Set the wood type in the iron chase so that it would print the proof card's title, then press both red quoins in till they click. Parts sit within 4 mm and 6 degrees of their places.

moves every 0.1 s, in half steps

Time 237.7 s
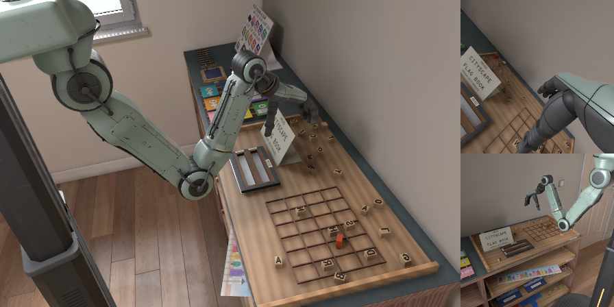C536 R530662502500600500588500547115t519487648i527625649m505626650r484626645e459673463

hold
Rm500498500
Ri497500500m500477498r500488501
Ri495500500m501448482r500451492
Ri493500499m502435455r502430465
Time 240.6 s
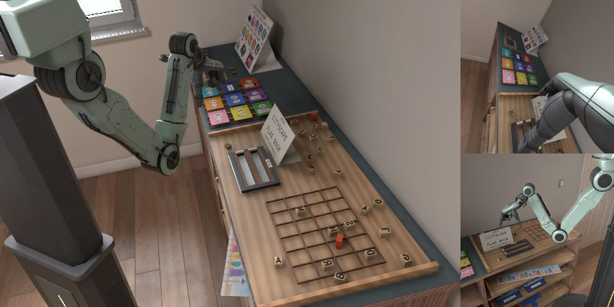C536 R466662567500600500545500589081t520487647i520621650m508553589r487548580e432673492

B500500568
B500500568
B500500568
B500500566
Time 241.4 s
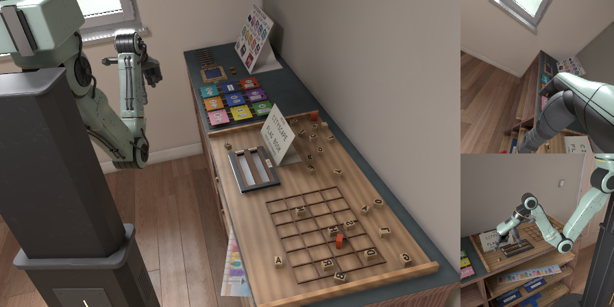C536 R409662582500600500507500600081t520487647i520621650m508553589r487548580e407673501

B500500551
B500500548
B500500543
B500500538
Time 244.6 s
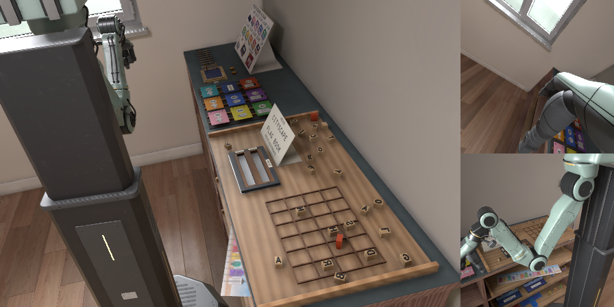C536 R381662634500600500494500600081t520487647i520621650m508553589r487548580e387673553

R502500500 B500500461
B500500457
B500500454
B500500450
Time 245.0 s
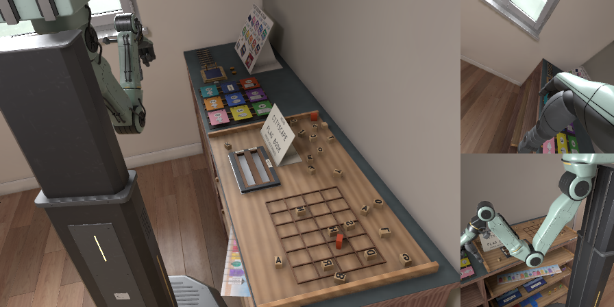C536 R401662634500600500507500600081t520487647i520621650m508553589r487548580e396673553

B500500447
B500500444
B500500441
B500500439
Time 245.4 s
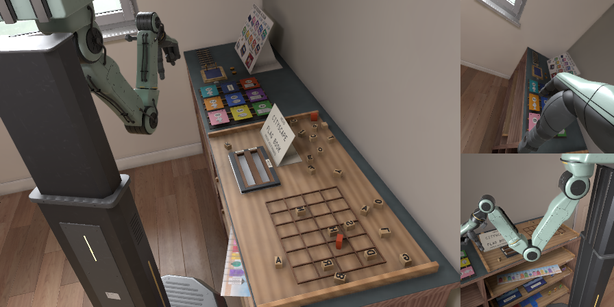C536 R427662630500600500525500597081t520487647i520621650m508553589r487548580e407673551

R502500500 B500500437
B500500435
B500500433
B500500432
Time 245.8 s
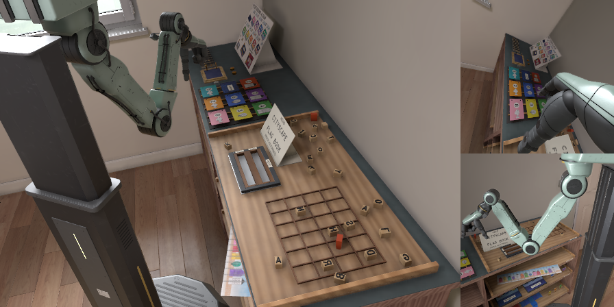C536 R456662619500600500544500590081t520487647i520621650m508553589r487548580e420673546

B500500431
B500500431
B500500431
B500500430
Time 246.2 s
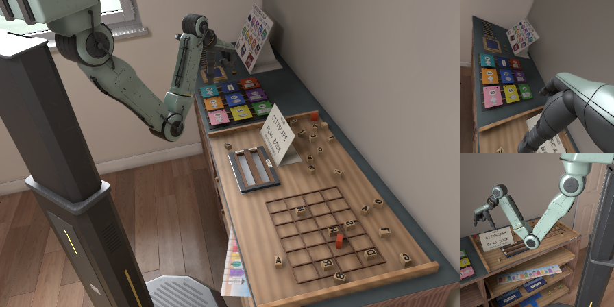C536 R483662601500600500562500578081t520487647i520621650m508553589r487548580e432673538

B500500431
B500500432
B500500433
B500500434
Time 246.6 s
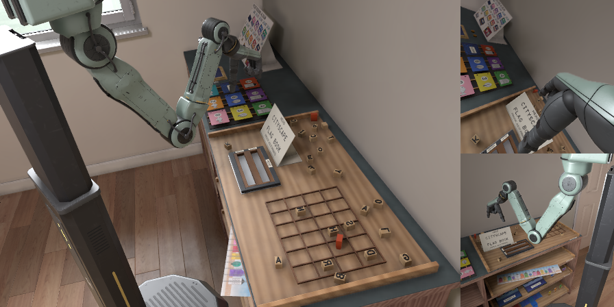C536 R505662579500600500577500563081t520487647i520621650m508553589r487548580e442673527

B500500436
B500500438
B500500441
B500500443
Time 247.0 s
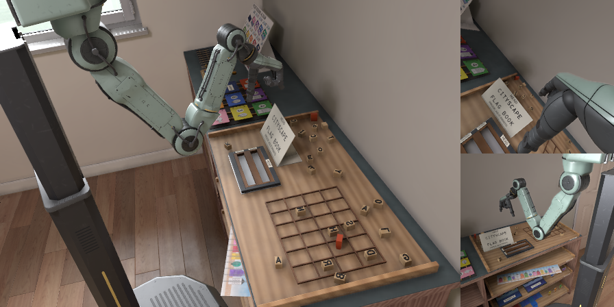C536 R520662555500600500588500548081t520487647i520621650m508553589r487548580e449673516

B500500446
B500500449
B500500453
B500500456
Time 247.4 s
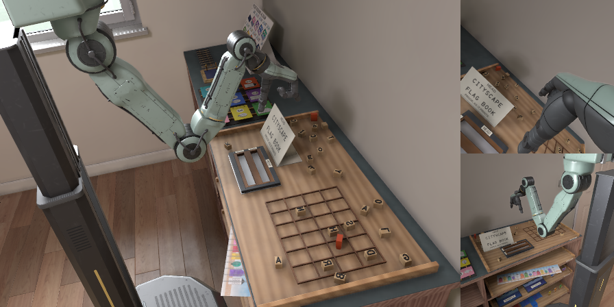C536 R530662534500600500594500534081t520487647i520621650m508553589r487548580e453673506

R499500502 B500500460
B500500464
B500500469
B500500473
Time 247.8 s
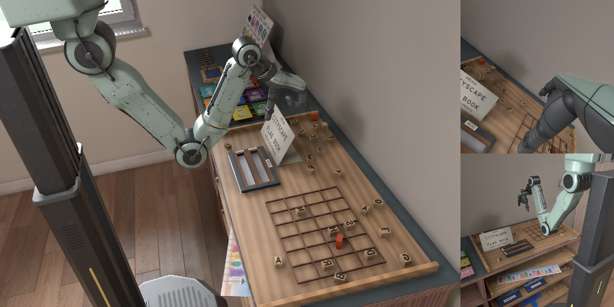C536 R534662519500600500597500523081t520487647i520621650m508553589r487548580e455673499

B500500477
R500500502 B500500482
B500500487
R498500502 B500500492
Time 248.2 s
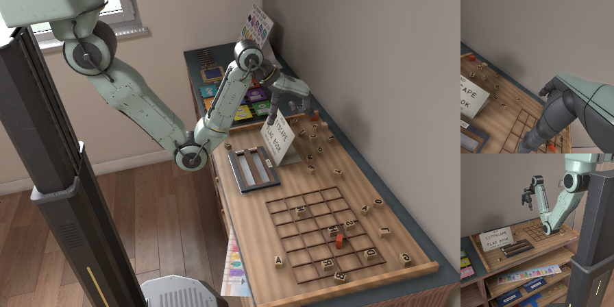C536 R535662512500600500598500518081t520487647i520621650m508553589r487548580e455673495

B500500496
hold
hold
R507512519t500501500i499500500
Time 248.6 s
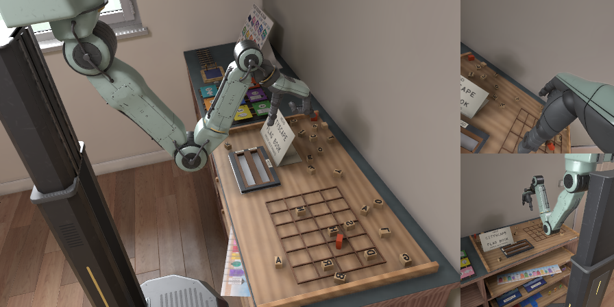C536 R536662511500600500598500518081t520487647i520621650m508553589r487548580e455673495

R518524541500498500500t500504501i500496500
R526536563t500507501i500493500
R530544576500498500500t500510501i500491500
R531550580t500511501i500491500
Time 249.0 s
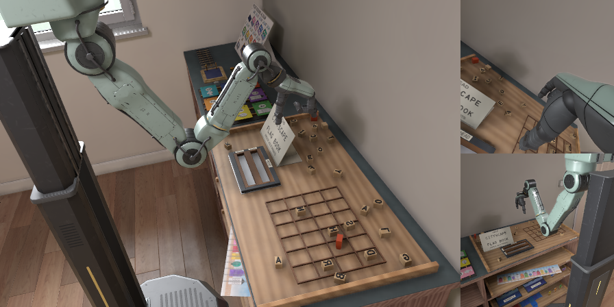C536 R541671526499600500598501519067t520496649i520612650m508553589r487548580e454673500

R531550580500498498500t500511500i500490500
R531550580500496498500t500511500i500489500
R533552581t500510500i500489500
R534554579502498498500t500510500i500489500
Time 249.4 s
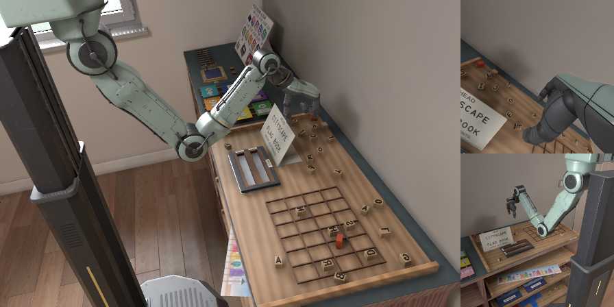C536 R549682544499600499598501521047t520509649i520598650m508553589r487548580e454672506

R532554578t500510500i500495500
R532554578503498496500t500509500i500495500
R532556576501496496500t500498500i500498500
R530558574t500506499i501488498m500499499r500500498
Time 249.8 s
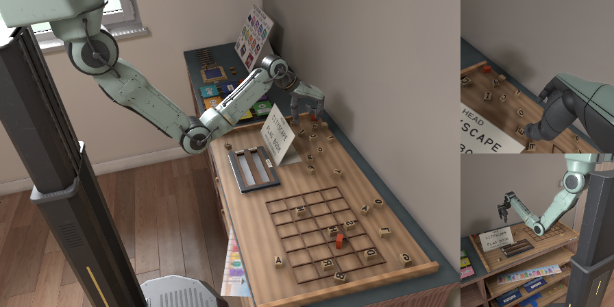C536 R555695561499600499597501524038t520516649i520593650m508553589r487548580e456670513

R530560574502498498500t500500499i500498500m500499500r500500499
R529562572502498498500t500505500
R527566569t500505500i500498500
R526570563502498498500t501516498i502485497m500500497r500500497
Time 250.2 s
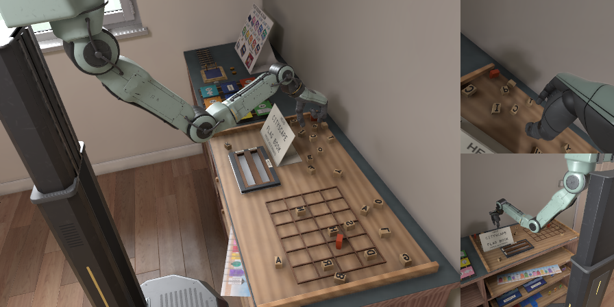C536 R562709577499600499597501525029t520522649i520588650m508552589r487548579e461665520

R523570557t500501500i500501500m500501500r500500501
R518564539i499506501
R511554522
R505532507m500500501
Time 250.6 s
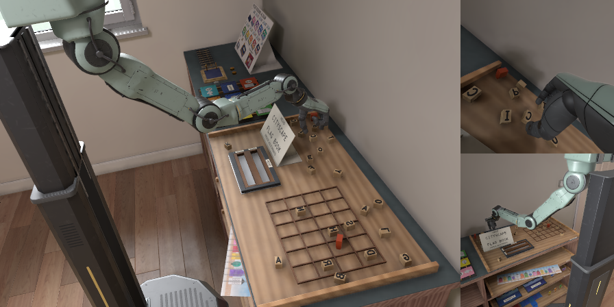C536 R565723584499600500597501526030t520522649i520590650m508553589r487548580e465660526

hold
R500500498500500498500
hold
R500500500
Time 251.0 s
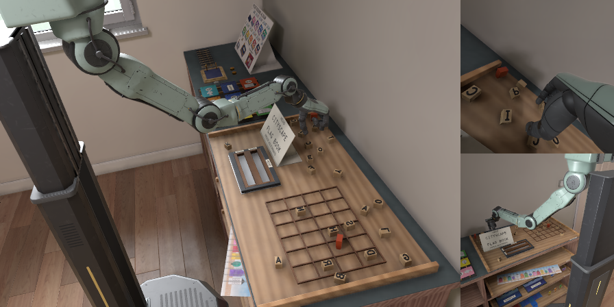C536 R565723584500600500597500526031t519522649i520590650m508553589r487548580e465660526

hold
hold
R495486491
R487476480
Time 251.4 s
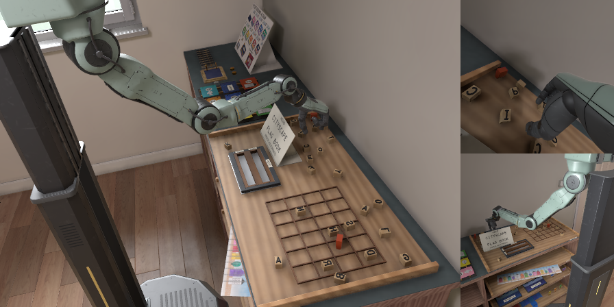C536 R564721583500600500597500526031t519522649i520590650m508553589r487548580e464660525

R476482460
R468498446
R473514455
R483522471
